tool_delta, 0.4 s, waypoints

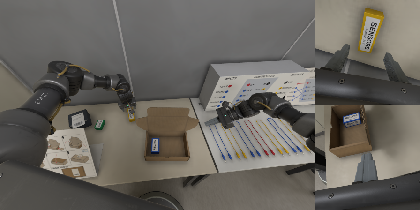R 286 589 384, -77 64 0, 1 0 100, 0. L -205 666 565, -9 95 30, -96 0 -28, 72. Base. Camera 1543, 0 74 67, 100 0 0

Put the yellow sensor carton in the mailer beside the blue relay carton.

R501500500 L517498573500500500500 B500500500
